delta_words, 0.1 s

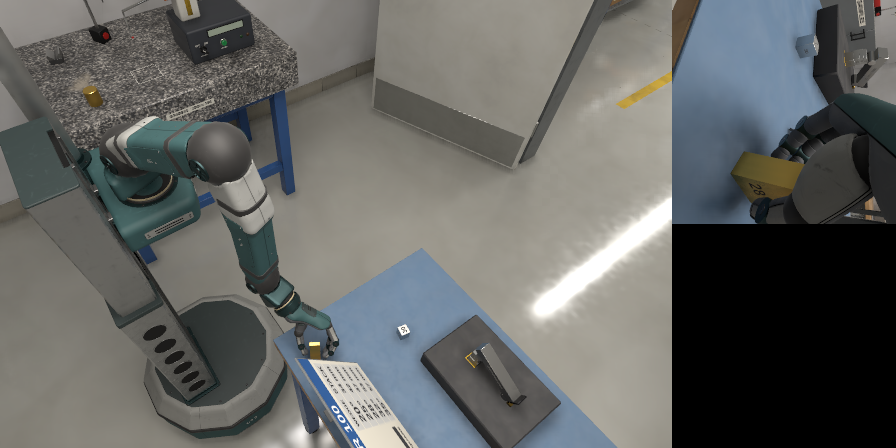R -46 1016 396, 0 85 -53, 100 0 1, 34, tips 16 22 124, 21 71 125, 4 71 125. Base. Camera 1047, 0 79 61, 100 0 0

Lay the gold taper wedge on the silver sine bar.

R close 8t499504500i500495500m500495500 B500500500
